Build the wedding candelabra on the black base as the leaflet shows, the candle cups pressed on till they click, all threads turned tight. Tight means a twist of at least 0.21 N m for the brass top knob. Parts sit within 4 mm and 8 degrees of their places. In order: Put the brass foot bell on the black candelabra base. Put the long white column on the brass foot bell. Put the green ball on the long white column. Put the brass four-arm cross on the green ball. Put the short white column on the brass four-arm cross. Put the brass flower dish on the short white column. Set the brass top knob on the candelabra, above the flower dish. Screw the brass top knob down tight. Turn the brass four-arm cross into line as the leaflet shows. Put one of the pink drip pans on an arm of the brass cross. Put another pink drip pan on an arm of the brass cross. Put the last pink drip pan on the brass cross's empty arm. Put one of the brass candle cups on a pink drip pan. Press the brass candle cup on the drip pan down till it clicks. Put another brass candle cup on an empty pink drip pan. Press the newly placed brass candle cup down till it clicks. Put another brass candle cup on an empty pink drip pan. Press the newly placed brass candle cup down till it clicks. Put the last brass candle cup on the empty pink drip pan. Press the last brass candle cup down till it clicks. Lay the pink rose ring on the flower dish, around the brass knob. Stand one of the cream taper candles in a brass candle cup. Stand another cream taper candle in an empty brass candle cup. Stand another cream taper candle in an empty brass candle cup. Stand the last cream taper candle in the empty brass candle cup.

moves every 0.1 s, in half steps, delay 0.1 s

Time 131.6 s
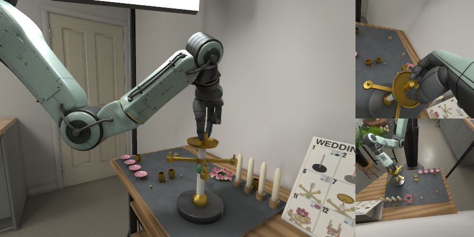C510 R525537394500600500536500593025t520534649i530578649m508578649r487548579e448528366

R498500502500518500500t501509498i500496500m500495499r500500496
R498500502500556500500r500500497
R498500502498584500500m500496499r500500497
R498500502498592500500t501510498r500501497
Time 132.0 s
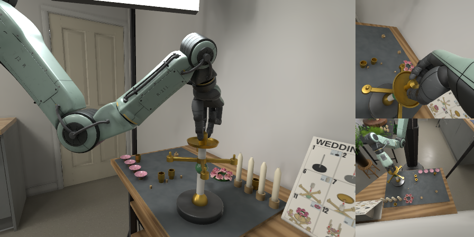C510 R525537394500600500554500584022t520535648i531576650m508577649r487548574e444530366

R500502502500592500500i499497499r500501497
R500502500500590500500t502509498m500495498r500501497
R500500500498588498500
R500502500498588498500r500501498
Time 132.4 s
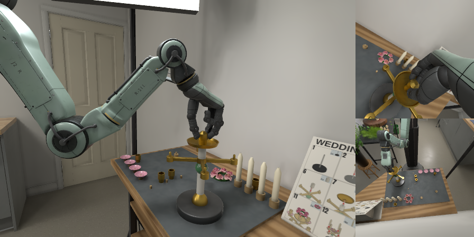C510 R525537394499600501595500531022t519535648i531576650m508577649r487549570e434536372

R500500500498588500500
R500500500498588500500
R500502500498592500500r500502499
R500500500498576500500t501505499i500498499m500498499r500501499
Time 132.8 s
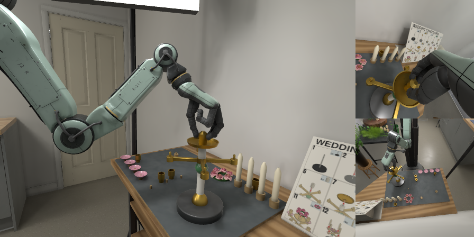C510 R525537394500600501594500465022t520536648i531577650m508577649r487550568e433536381

Rt500501500i500499500m500499500r500499500
R500500500498488500500t500499500i500501500m500501500
R498500498500442502500m500501500r500499501
R500500498500416502500t500499500i500501500m500501500
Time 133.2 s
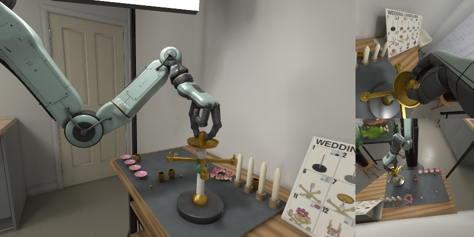C510 R525537394500600500580500441024t520535649i531577650m508578649r487550568e435534385

R500500500500410500500t500499500i500501500m500501500
R500500500502410498500t500497500i500503500m500503500
R500500500502410498500
R500498500502412500500i500502500r500500502
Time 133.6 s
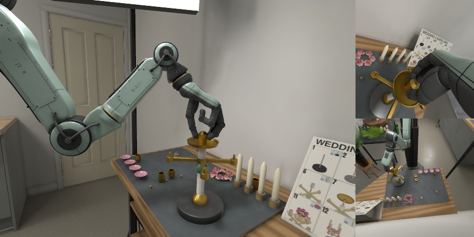C510 R525537394499600499600501502028t520533649i531580650m508580650r487550569e432536376

R500498500502414500500r500499506
R500500498502412500500t499501500r500498510
R500500498502408500500t499504500i500496500m500497500r500499509
R500498500502408500500t500505500i500495500m500496500
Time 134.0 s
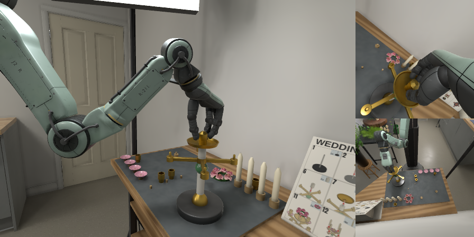C510 R525537394500600499577501564031t520531649i531581650m508581649r487549575e438534369

R502498500502430500500t500504500i500495500m500496500
Rt500502500i499500500m500501500
R500500500500516502500t500505498i499500499m500500499r500500498
R498500500500560502500t500509498i499498499m500498499r500500496
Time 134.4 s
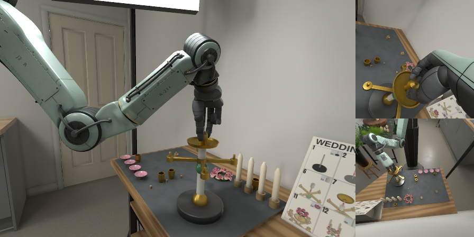C510 R525537394501600500539500592025t520534649i531577650m508578650r487549580e447528366

R498500502500584500500t500509498i500496499m500497499
R498498502500590498500t502509498i500496499m500496499r500500496
R500500502500590498500i500495499m500495499r500500497
R500500502500588500500r500500497
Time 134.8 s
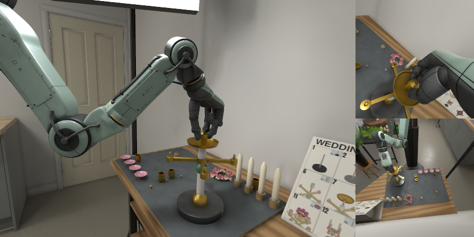C510 R525537394500600500581500558023t519536648i531577650m508579649r487549576e437534369

R500498502498586500500t502509498r500501497
R500500502498588500500r500501497
R500500500498590500500
R500498500498590500500i499496499r500501497
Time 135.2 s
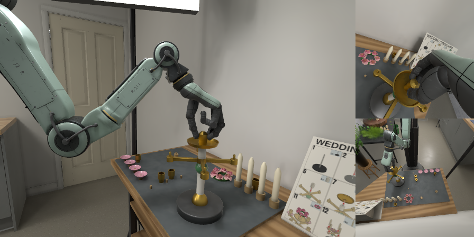C510 R525538394499600500600501495022t519536648i531577650m508578649r487550572e432537377

R500500500498592500500t502508498r500501497
R500498500498568500500t501504499i499498499m500498499r500500499
R500498500498526500500t501500500i500501500m500501500r500499502
R500498498498476500500t501499500
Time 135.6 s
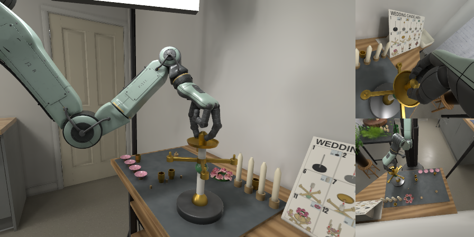C510 R525537394500600501578500438022t519536648i531577650m508578649r487551568e436533385

R498498498500434500500i500501500m500501500
R500500498500414500500t500499500i500501500m500501500
R500500498500408500500t499499500i500502500m500502500
R500500500502410500500t499497500i500503500m500502500
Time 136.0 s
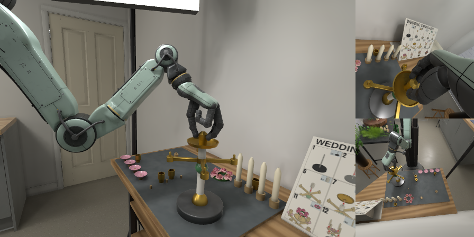C510 R525537394499600499596500471026t520534649i531579650m508579650r487550571e433536380

R500500502502412500500i500502500
R500500500502412500500t500498500r500499503
R500498500502412500500r500499506
R500498500502410500500t501502500i499500500m500499500r500499508
